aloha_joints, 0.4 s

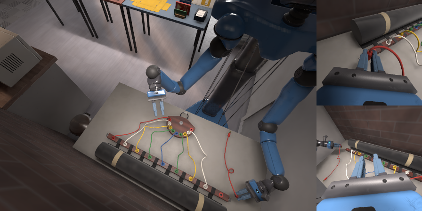R joints 45 26 125 69 -107 149, 513 -370 371, 74 52 -42, 57 -82 0, 27. L joints 14 19 85 47 -70 122, 679 209 107, 64 -54 -55, -65 -76 0, 14. Torso joints 676. Base. Camera 771 -241 1080, -38 -20 -90, -44 90 -1
[0.246, 0.334, 1.475, 0.814, -1.221, 2.135, 0.15, 0.792, 0.445, 2.175, 1.202, -1.866, 2.604, 0.28, 0.676, 0.000, 0.000, 0.000]

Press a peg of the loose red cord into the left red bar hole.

[0.230, 0.391, 1.267, 1.058, -1.154, 1.884, 0.00, 0.791, 0.445, 2.173, 1.201, -1.865, 2.602, 0.28, 0.676, 0.000, 0.000, 0.000]
